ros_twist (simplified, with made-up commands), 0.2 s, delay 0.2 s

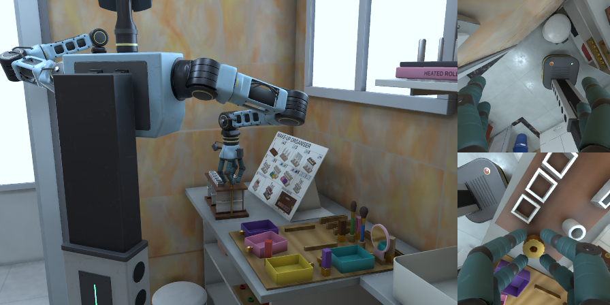R 389 -188 151, 0 0 -100, 94 -34 0, 15, tips 19 -16 131, 19 15 131, -19 15 131, -19 -15 131. L 353 336 451, 0 0 -100, 0 -100 0, 112, tips 19 66 131, 19 -66 131, -19 -66 131, -19 66 131. Base. Camera -952 -696 568, 91 35 -21, 36 -93 -1

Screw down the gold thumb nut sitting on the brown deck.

right_twist: {linear: {x: 0.000, y: 0.000, z: 0.000}, angular: {x: 0.00, y: 0.00, z: 0.00}}
right_gripper: {position: 0.015}
right_thumb: {thumb_x: 0.000, thumb_y: 0.000, thumb_z: 0.000}
right_index: {index_x: 0.000, index_y: 0.000, index_z: 0.000}
right_middle: {middle_x: 0.000, middle_y: 0.000, middle_z: 0.000}
right_ring: {ring_x: 0.000, ring_y: 0.000, ring_z: 0.000}
left_twist: {linear: {x: 0.000, y: 0.000, z: 0.000}, angular: {x: 0.00, y: 0.00, z: 0.00}}
left_gripper: {position: 0.112}
left_thumb: {thumb_x: 0.000, thumb_y: 0.000, thumb_z: 0.000}
left_index: {index_x: 0.000, index_y: 0.000, index_z: 0.000}
left_middle: {middle_x: 0.000, middle_y: 0.000, middle_z: 0.000}
left_ring: {ring_x: 0.000, ring_y: 0.000, ring_z: 0.000}
cmd_vel: {linear: {x: 0.000, y: 0.000}, angular: {z: 0.00}}
